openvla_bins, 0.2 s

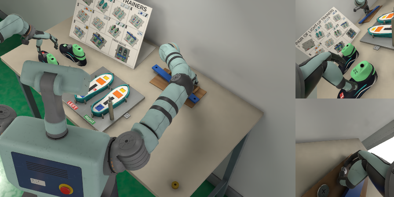R 186 -64 1602, 0 64 77, 91 32 -26, 7, tips 15 24 91, 15 52 92, 5 37 57. L -455 -222 1586, 6 71 70, -81 45 -38, 63, tips 13 -1 104, 18 -77 106, 4 -77 106. Base. Camera 1195, 1 -64 -77

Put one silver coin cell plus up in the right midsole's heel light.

128 127 126 128 128 128 0 128 128 128 128 128 128 128 128 128 128 128 128 128 128 128 199 128 128 128 128 128 128 128 128 128 128 128 128
